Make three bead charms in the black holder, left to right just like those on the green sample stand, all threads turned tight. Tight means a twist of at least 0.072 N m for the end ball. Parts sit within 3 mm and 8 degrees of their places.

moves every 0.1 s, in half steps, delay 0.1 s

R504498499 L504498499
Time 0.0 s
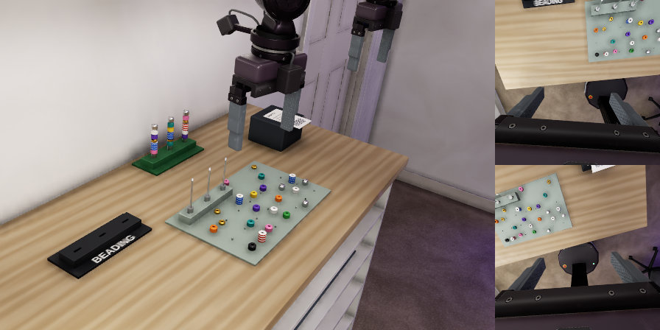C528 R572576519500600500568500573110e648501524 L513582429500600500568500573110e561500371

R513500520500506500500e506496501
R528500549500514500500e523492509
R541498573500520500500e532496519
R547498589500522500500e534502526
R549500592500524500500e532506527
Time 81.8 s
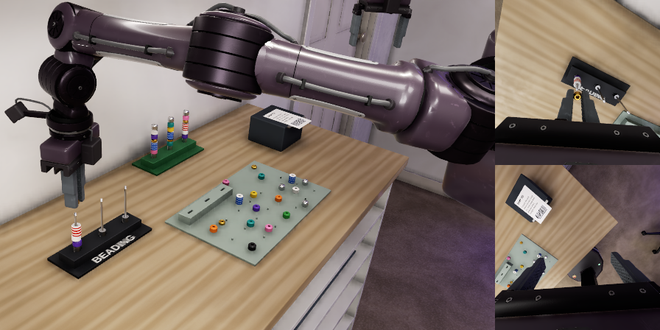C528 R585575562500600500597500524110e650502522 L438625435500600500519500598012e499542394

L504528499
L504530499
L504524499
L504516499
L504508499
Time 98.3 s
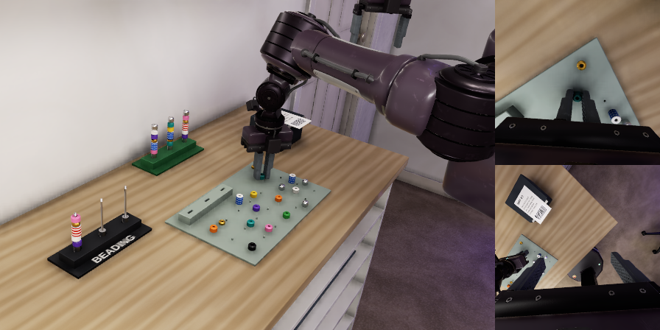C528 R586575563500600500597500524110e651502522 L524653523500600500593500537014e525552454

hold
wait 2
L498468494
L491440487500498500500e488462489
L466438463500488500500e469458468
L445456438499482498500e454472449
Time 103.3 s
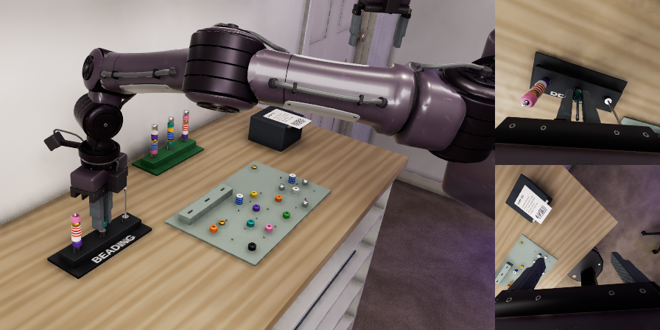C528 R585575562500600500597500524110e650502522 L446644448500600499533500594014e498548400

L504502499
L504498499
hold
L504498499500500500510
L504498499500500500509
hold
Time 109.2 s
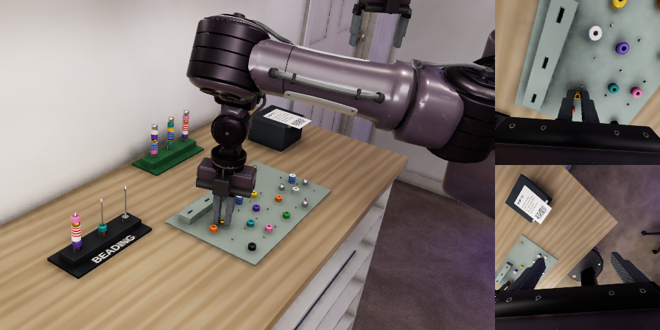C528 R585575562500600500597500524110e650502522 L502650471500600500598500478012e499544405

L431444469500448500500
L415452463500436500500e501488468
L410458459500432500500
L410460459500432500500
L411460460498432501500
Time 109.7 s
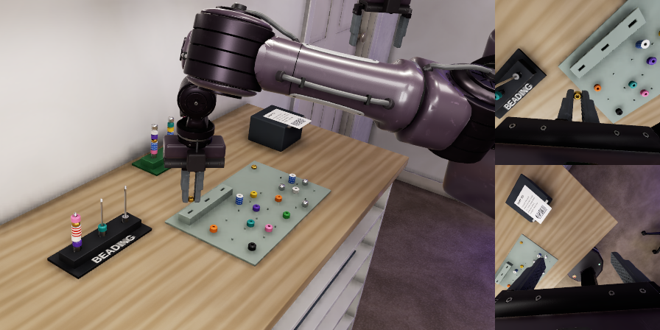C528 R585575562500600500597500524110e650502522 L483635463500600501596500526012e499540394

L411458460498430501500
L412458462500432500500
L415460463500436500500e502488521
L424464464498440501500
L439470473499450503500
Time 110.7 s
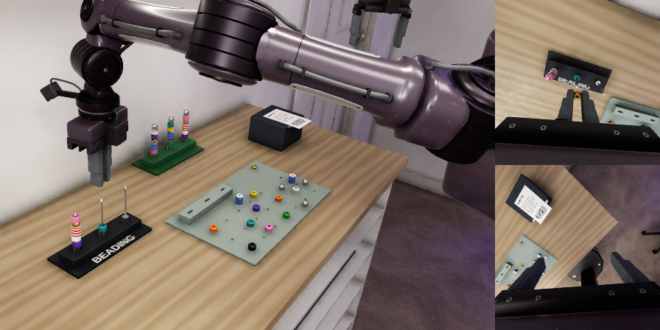C528 R585575562500600500597500524110e651502522 L446621448500600500534500594012e499537398

L503498498501500502500
hold
L504498499
hold
hold
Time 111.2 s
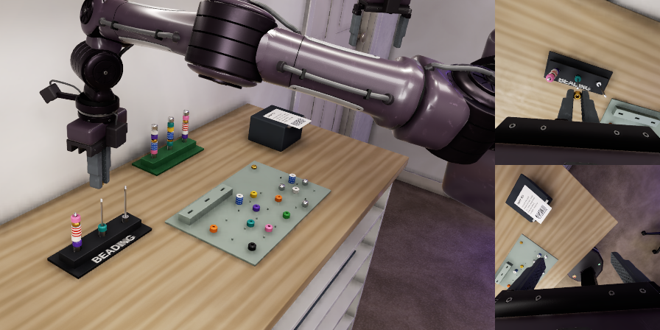C528 R585575562500600500597500524110e650502522 L446621447499600500533500594012e499538397

L506498501
L507498500
hold
hold
hold
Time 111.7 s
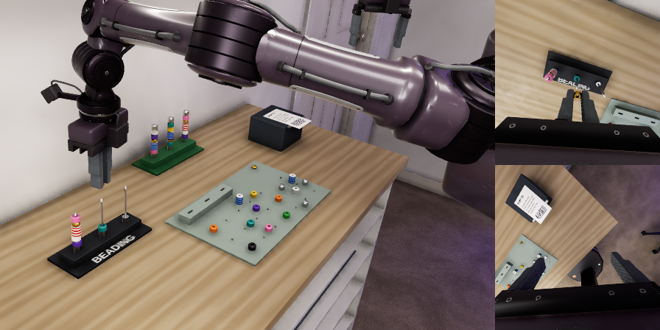C528 R585575562500600500597500524110e650502522 L446621448499600500533500594012e499538397

L504516499
L504534499
L503536498
L503530498
L503536498
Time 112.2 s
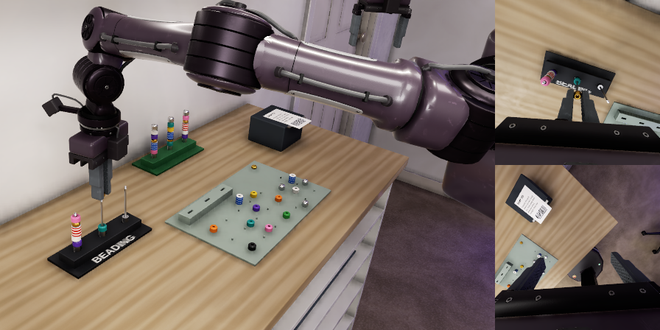C528 R585575562500600500597500524110e650502522 L446628448500600500533500594012e499540397

L505546497
L504548499
L503544501
L503534501
L504522499
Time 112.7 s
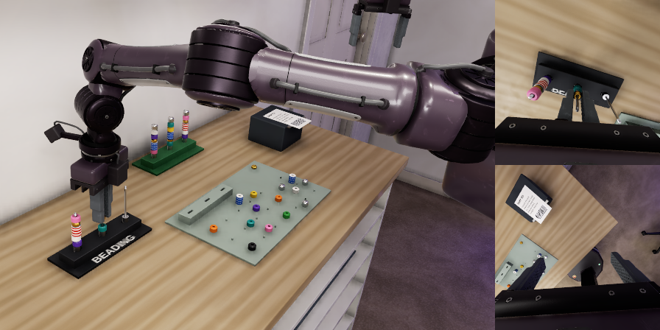C528 R585575562500600500597500524110e650502522 L446641448500600500533500594012e498546399

hold
hold
L503498498
hold
hold
hold
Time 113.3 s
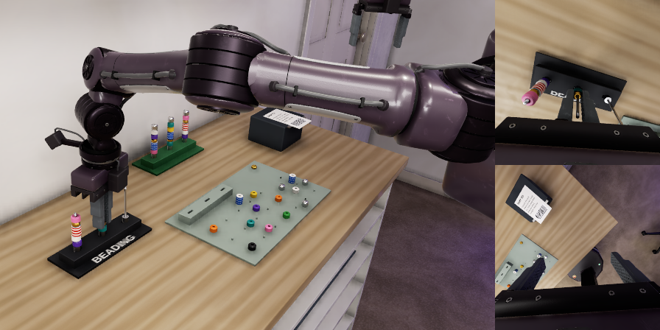C528 R585575562500600500597500524110e650502522 L446643447499600500533500594012e498547399

hold
hold
hold
L503498498500500500511
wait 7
L503466501
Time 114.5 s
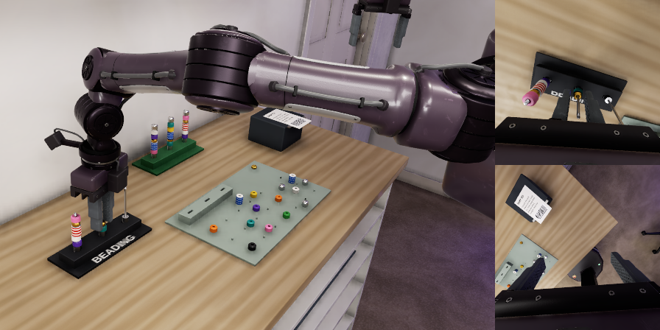C528 R585575562500600500597500524110e650502522 L446643447500600500533500594023e498548399

L504432499e503468501
L508410502500502500500e505456504
L516408506500504500500
L541434526500514500500
L567468542499522498500
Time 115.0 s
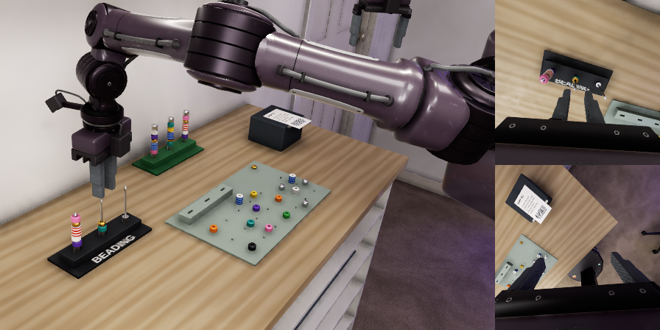C528 R585575562500600500597500524110e651502522 L448624449499600501536500593023e499539396

L579500553499528498500
L584520557500530500500
L584526557500530500500
L583526556500528500500e501500533
L584526554500530500500e502498542
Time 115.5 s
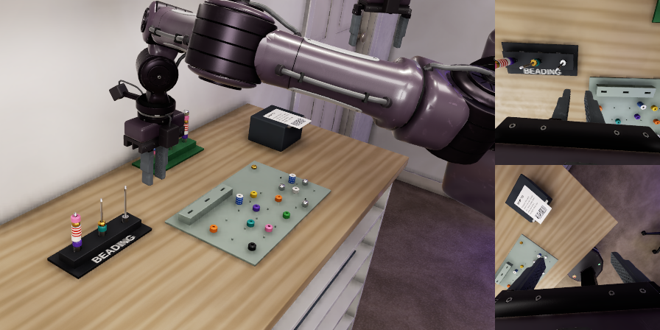C528 R585575562500600500597500524110e650502522 L470626464500600500560500580023e499538398

L583524556500530500500
L584526557502530499500
L583528556502528499500
L583526556500528500500
L580524555500530500500e515504569
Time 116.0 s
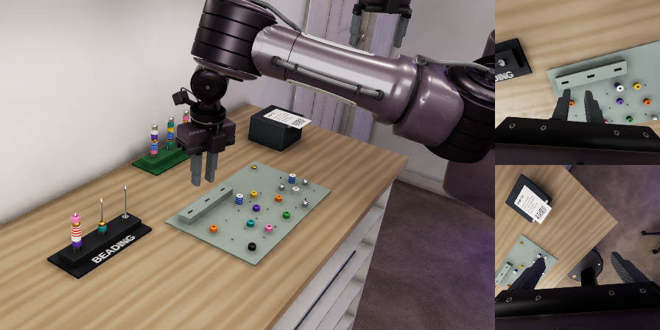C528 R585575562500600500597500524110e650502522 L492634480500600500580500560023e500539408

L576524553500528500500e517502565
L569522546500524500500
L553524532502518499500
L531526518502512499500
L514524507
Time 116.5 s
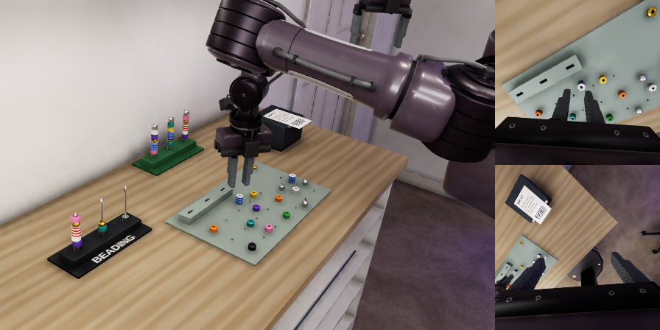C528 R586575563500600500597500524110e650502522 L510641492500600500591500541023e504541423

L506518501
L502508499
hold
hold
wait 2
L499500498
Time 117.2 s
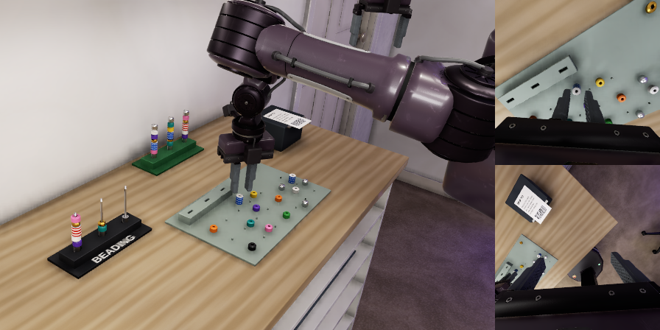C528 R585575562500600500597500524110e651502522 L511645493500600500592500540023e504544425

L498500497
hold
hold
hold
L502514499
L502530499
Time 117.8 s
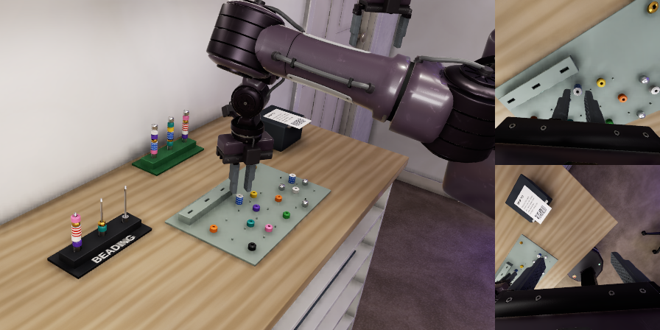C528 R585575562500600500597500524110e650502522 L510645493500600500592500540023e504544425

L503530498
L502520499
L501510497
hold
hold
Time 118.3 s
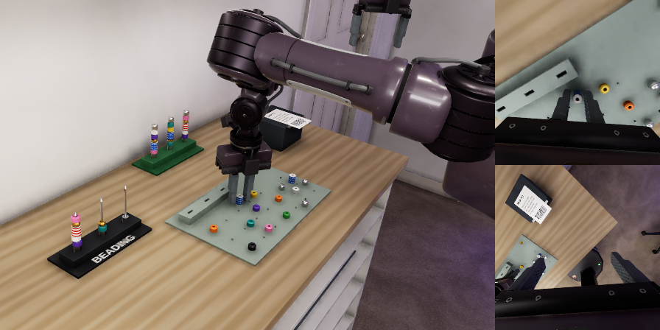C528 R585576563500600500597500524110e650502522 L510651493500600500592500540023e504547427

hold
L502498499500500500477
hold
hold
hold
hold
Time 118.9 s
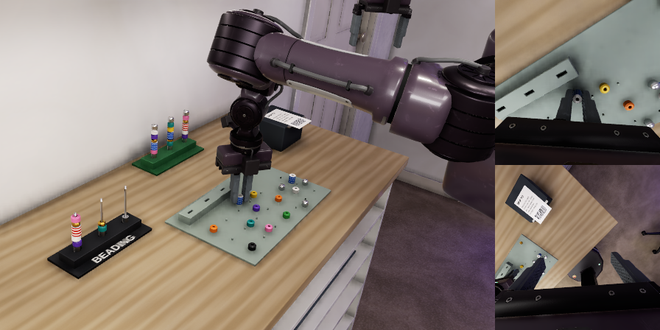C528 R585575563500600500597500524110e650502522 L510651493500600500592500540015e504547427

hold
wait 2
L498470497
L492444491500496500500e499470491
L465442473500486500500e493466471
L439456452500478500500
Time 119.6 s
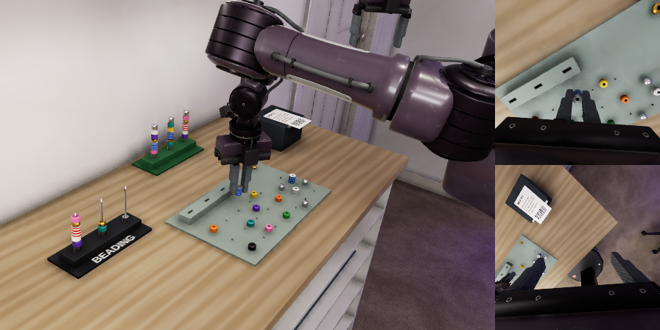C528 R585575563500600500597500524110e651502522 L509644492500600500591500542015e504544425

L425464442500472500500
L424466443500470500500
L424468443500472500500
L425468444498472501500
L425468444498472501500e498488468
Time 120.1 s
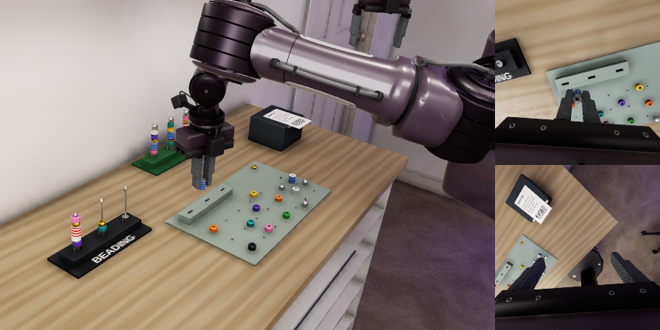C528 R585575562500600500597500524110e650502522 L487634477500600501577499564015e500540408

L425468444500472500500
L425466444500472500500
L424468443498470501500
L425468444498470501500
L427468445498472501500
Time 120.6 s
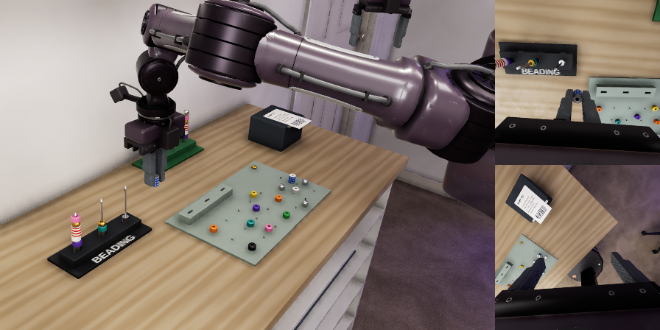C528 R585575562500600500597500524110e651502522 L465626461500600500556500583015e499538398

L432468449501474502500e501492504
L438472454501476502500e502490511
L451476463498480501500
L466484470498486501500
L482498483
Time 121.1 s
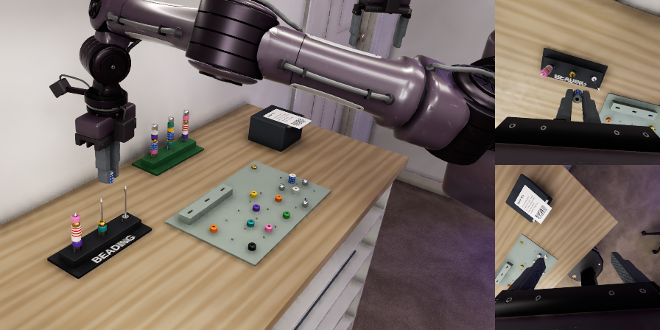C528 R585575562500600500597500524110e650502522 L448619449500600500536500593015e500537397

L493508493500496500500
L501506497
hold
hold
hold
hold
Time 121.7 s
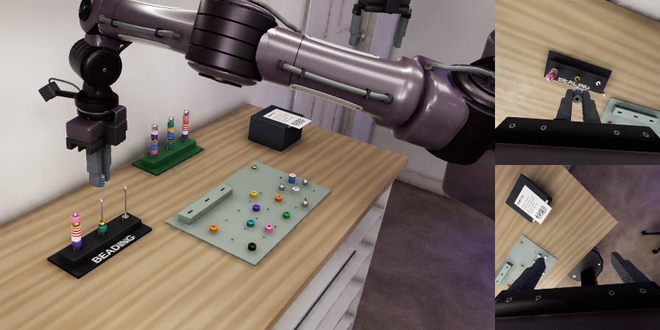C528 R585575562500600500597500524110e650502522 L446620448500600500533500594015e499537398

hold
L506498501
L507496500
hold
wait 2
L503516498
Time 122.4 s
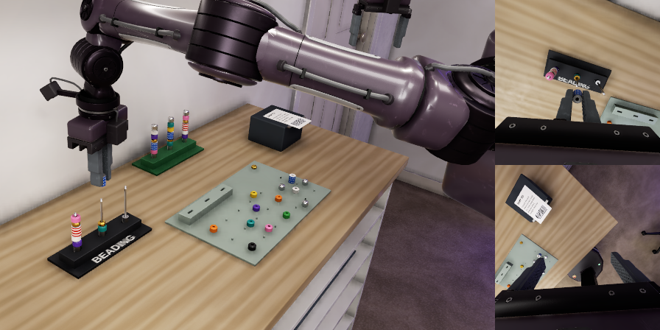C528 R585575562500600500597500524110e650502522 L446620448500600500533500594015e499537397

L502534499
L502536499
L504530499
L506532498
L504538499501500502500
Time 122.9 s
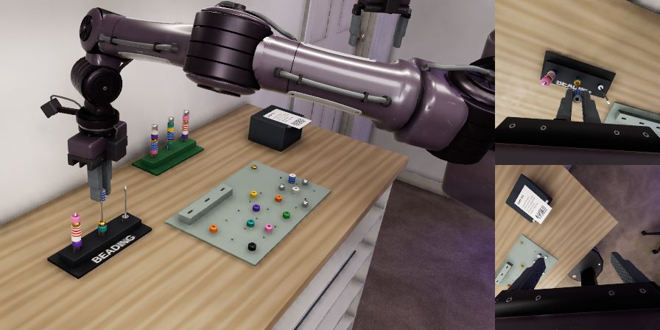C528 R585575562500600500597500524110e650502522 L446628448500600500533500594015e499541398

L504542499
L504540499
L502530499
L503518498
L504506499
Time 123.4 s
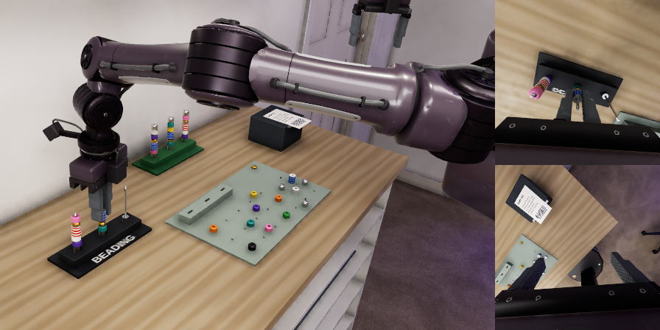C528 R585575562500600500597500524110e650502522 L446639448500600500533500594015e498546399

L504500499
hold
hold
L504498499500500500510
L504498499500500500508
hold
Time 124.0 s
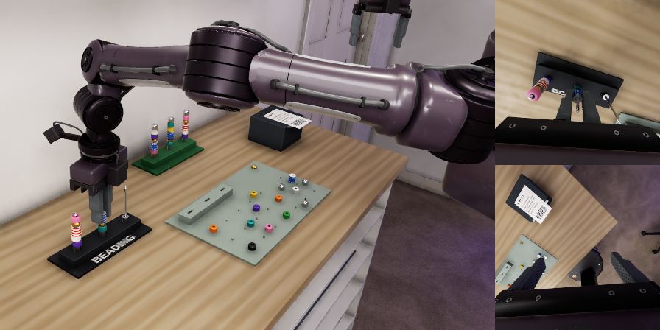C528 R585575562500600500597500524110e650502522 L446639448500600500533500594015e498546399

hold
hold
hold
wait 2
L503464498
L506430501e503466505
